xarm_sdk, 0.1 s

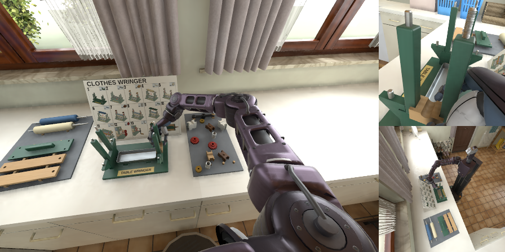R 501 -93 82, -50 22 -84, 39 92 1, 30, tips 13 20 104, 20 62 106, 5 62 105, -8 36 47, -18 35 43. Base. Head -28 46. Camera 123 -40 565, 61 -32 -72, -47 -88 0
arm.set_servo_cartesian([501.2, -92.7, 81.5, 179.3, -33.0, 157.6])
arm.set_gripper_position(312)
arm.move_thumb(12.5, 19.8, 104.1)
arm.move_index(20.0, 61.9, 105.6)
arm.move_middle(5.5, 61.9, 104.9)
arm.move_ring(-8.1, 36.4, 47.1)
arm.move_little(-18.4, 34.6, 42.7)
base.move(0.0, 0.0, 0.0)
head.move(-27.9, 46.0)

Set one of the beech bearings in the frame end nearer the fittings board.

arm.set_servo_cartesian([501.8, -92.4, 89.9, 179.3, -33.1, 157.5])
arm.move_thumb(12.7, 19.4, 104.1)
arm.move_index(19.9, 62.0, 105.6)
arm.move_middle(5.5, 60.6, 104.9)
arm.move_ring(-8.2, 35.6, 46.9)
arm.move_little(-18.1, 34.6, 42.6)
base.move(-0.1, -0.1, 0.0)
